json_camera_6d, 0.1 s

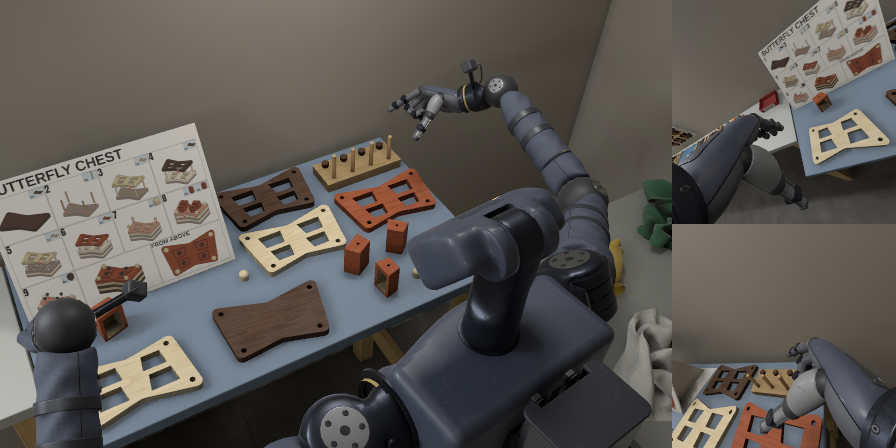R 153 -230 1626, -76 64 12, -43 -62 66, 72, tips 15 -12 123, 15 105 124, 6 44 75, -10 40 66, -21 39 60. L -383 200 1064, -1 71 71, 66 53 -53, 96, tips 15 12 123, 21 -106 124, 4 -106 125, -13 -107 122, -28 -104 102. Base. Camera 1147, 1 -71 -71
{"right": {"position": [0.153, -0.230, 1.626], "rotation": [-0.498, -0.447, -0.743, -0.426, -0.620, 0.659], "gripper": 0.072, "thumb": [0.015, -0.012, 0.123], "index": [0.015, 0.105, 0.124], "middle": [0.006, 0.044, 0.075], "ring": [-0.010, 0.040, 0.066], "little": [-0.021, 0.039, 0.060]}, "left": {"position": [-0.383, 0.200, 1.064], "rotation": [0.751, -0.463, 0.472, 0.661, 0.533, -0.529], "gripper": 0.096, "thumb": [0.015, 0.012, 0.123], "index": [0.021, -0.106, 0.124], "middle": [0.004, -0.106, 0.125], "ring": [-0.013, -0.107, 0.122], "little": [-0.028, -0.104, 0.102]}, "base": [0.000, 0.000, 0.000]}

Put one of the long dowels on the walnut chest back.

{"right": {"position": [0.142, -0.245, 1.632], "rotation": [-0.529, -0.430, -0.731, -0.401, -0.632, 0.662], "gripper": 0.072, "thumb": [0.015, -0.012, 0.123], "index": [0.015, 0.106, 0.124], "middle": [0.006, 0.044, 0.075], "ring": [-0.009, 0.040, 0.066], "little": [-0.021, 0.039, 0.060]}, "left": {"position": [-0.383, 0.200, 1.064], "rotation": [0.751, -0.463, 0.471, 0.661, 0.533, -0.529], "gripper": 0.096, "thumb": [0.015, 0.012, 0.123], "index": [0.021, -0.106, 0.124], "middle": [0.004, -0.106, 0.125], "ring": [-0.013, -0.107, 0.122], "little": [-0.028, -0.104, 0.102]}, "base": [0.000, 0.000, -0.001]}
